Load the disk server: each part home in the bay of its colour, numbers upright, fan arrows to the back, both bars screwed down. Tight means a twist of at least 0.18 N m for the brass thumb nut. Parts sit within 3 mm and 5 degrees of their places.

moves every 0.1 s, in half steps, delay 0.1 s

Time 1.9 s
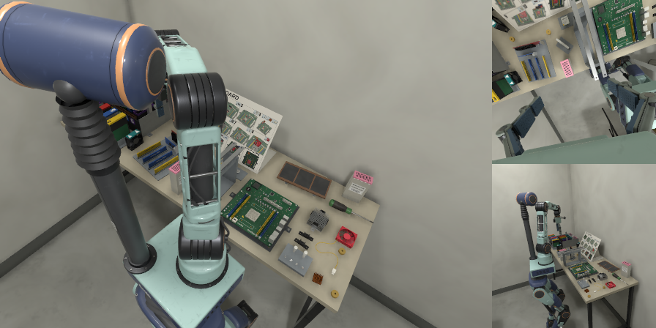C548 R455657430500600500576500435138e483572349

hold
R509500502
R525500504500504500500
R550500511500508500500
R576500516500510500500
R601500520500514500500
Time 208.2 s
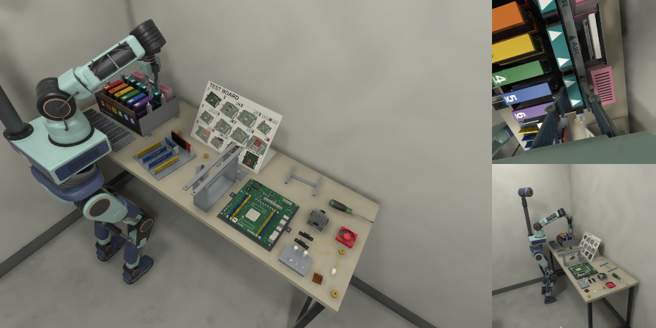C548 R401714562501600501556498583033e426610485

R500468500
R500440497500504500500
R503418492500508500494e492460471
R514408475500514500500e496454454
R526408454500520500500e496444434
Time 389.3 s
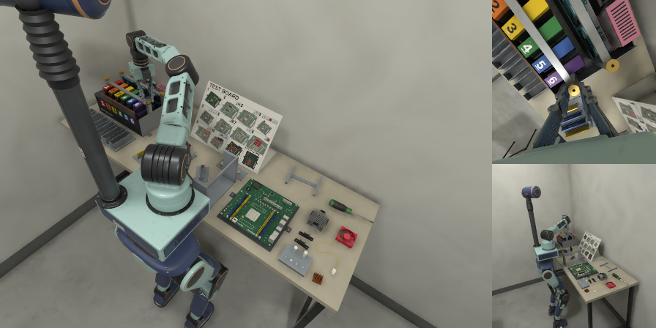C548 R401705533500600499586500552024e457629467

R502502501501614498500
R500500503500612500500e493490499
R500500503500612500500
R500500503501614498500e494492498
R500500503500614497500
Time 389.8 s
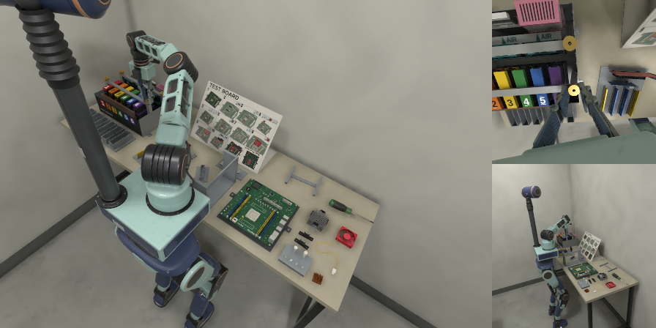C548 R401705533500600500587500450024e456626466

R500500503500612500500
R500500503500612500500
R500500503501614498500e491490498
R500500503501610498490
R500500503500594500500
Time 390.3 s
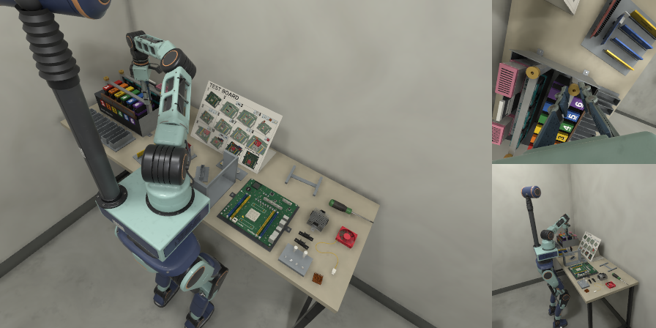C548 R401705533500600500497500400024e454623465

R500500503500570500500
R500500503500540500500
R500500503500514500500
hold
hold
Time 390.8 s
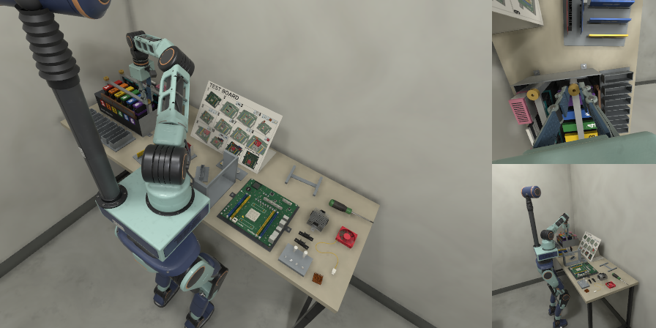C548 R401705533500600500455500411024e453621464

hold
hold
R500500500500500500500
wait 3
R500500500500500500511
hold
hold
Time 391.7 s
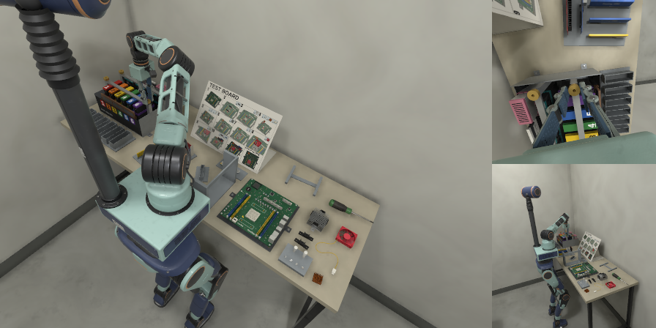C548 R401705533500600500454500411032e453620464

hold
R499500502500488500500
R499500502500462500500
R500500500500432500500
R502500501500408500500
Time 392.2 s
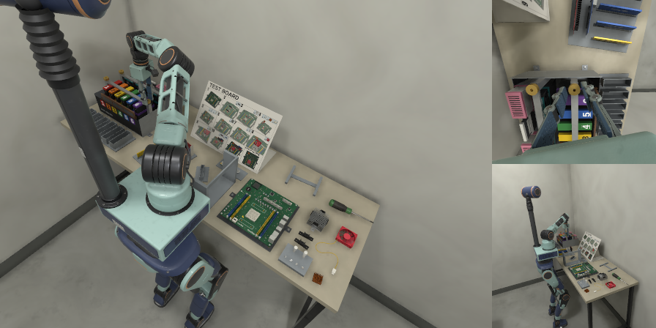C548 R401705534500600500473500404035e452621465

R500500500500392500500e509516505
R500502500500388500500
R500500500500388500500
R500500500500386500500e508512503
R500500500500388500500
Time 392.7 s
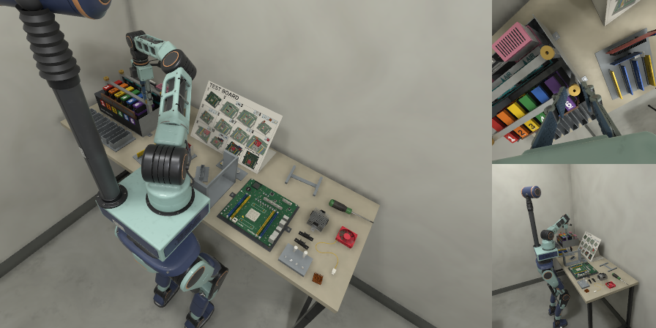C548 R401705534500600500568500427035e454624465

R500500500500388500500e508514503
R500500500500388500500
R501502498500388500500
R500500500500388500500e505512504
R500500500500388500500
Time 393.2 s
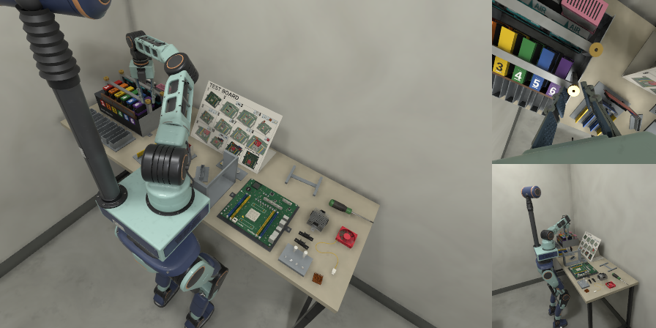C548 R401705534500600500597500524035e456627466

R500500500500386500500
R500500500500388500500e502512504
R500500500500388500500
R500500500500386500500
R498500499500386500500e502514504
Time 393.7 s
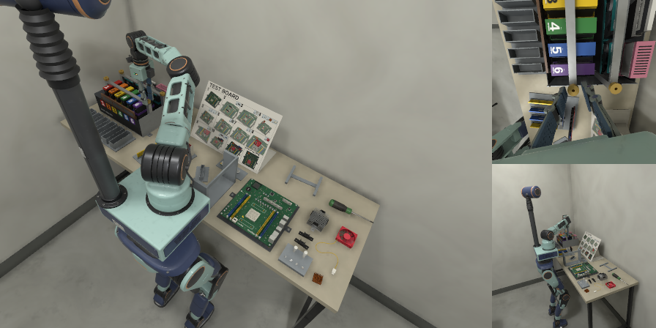C548 R401705534500600500525500597035e457630467

R498500499500388500500
R502502501500386500500
R502500501500386500500
R500500500500388500500e503514502
R498500499500386500500
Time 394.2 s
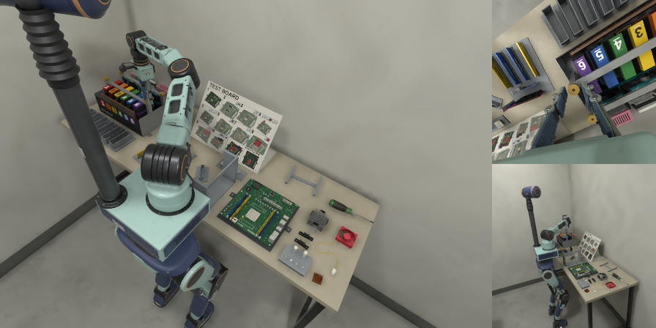C548 R401705534500600500427500568035e458632467

R500500500500394500500
R500498500500410500500
R500500500500438500486
R500500500500468500500
hold
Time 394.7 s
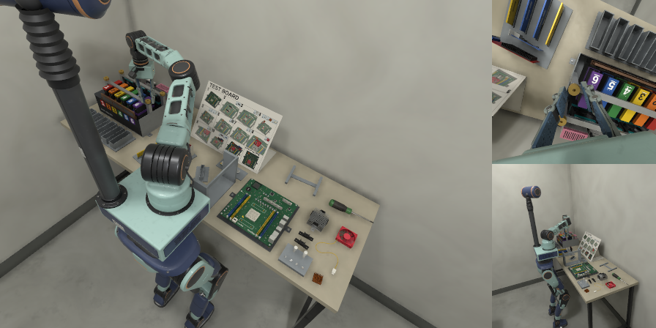C548 R401705534500600500400500495032e458633468

hold
R502500501500502500494
hold
R500500500500512500500e503506500
R500500500500538500500
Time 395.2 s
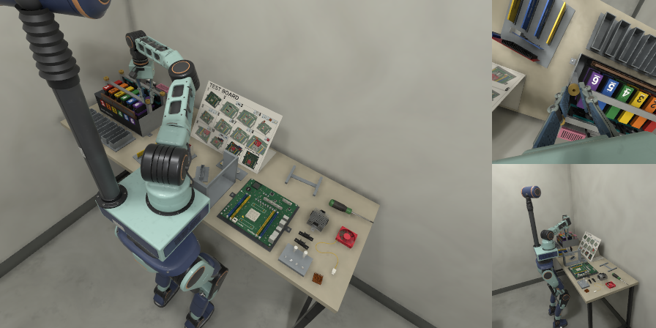C548 R401705534500600500400500495024e458633468

R502500501500566500500
R502500501500590500500e500496500
R500500500500606500500
R500500500501612498500
R500500500501614498500e497494500
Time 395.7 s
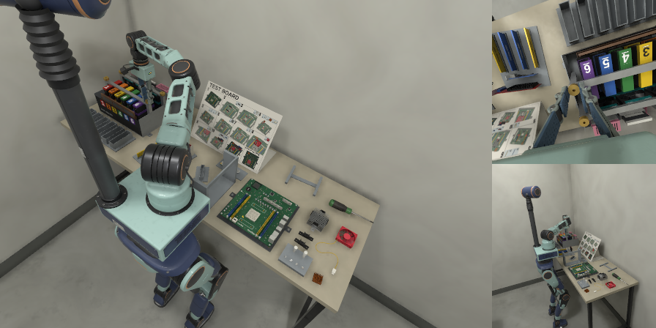C548 R401705534500600500425500566024e458633468

R500500500500614500500
R502500501500612500500
R500500503500612500500e496494499
R500500503500612500500
R500500503500614500500
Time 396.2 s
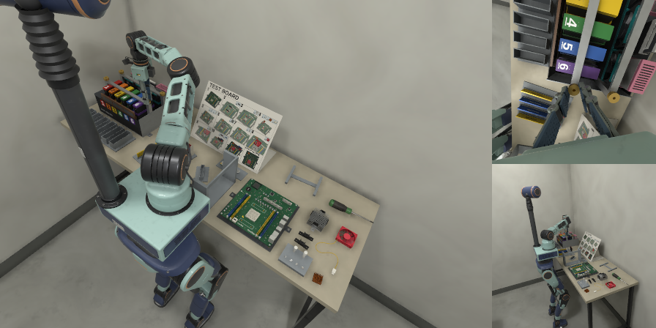C548 R401705533500600500522500597024e458630467

R500500503500612500500e496492499
R500500503500614500500
R500500503500614500500
R500500503501612498500e494492498
R500500503501614498500
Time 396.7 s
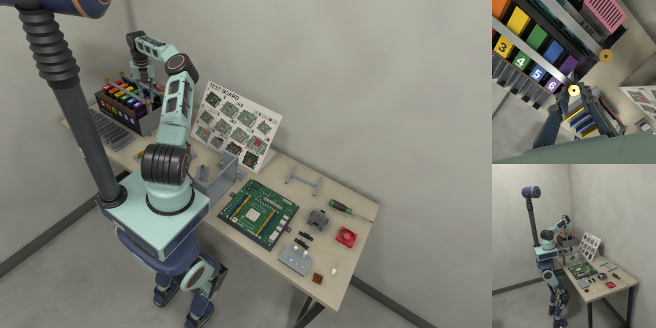C548 R401705533500600500596500528024e456627466

R500500503500614500500
R500500503500614500500e494490498
R500500503501614498500
R500500503501612498500
R500500503500614500500e491488498
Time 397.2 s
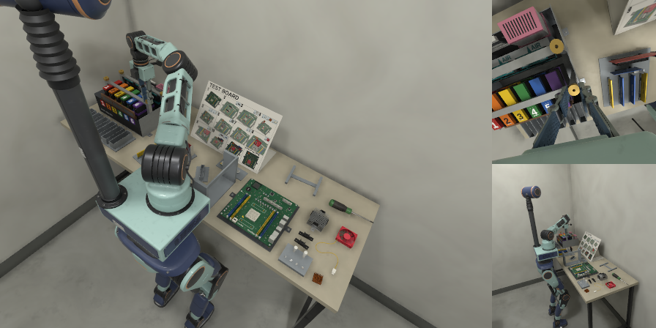C548 R401705533500600500570500429024e455625466

R500500503500614500500
R500500503500614500500e491490498
R500498503500606497500
R500498503498586499500
R500498503500564500500e498496499
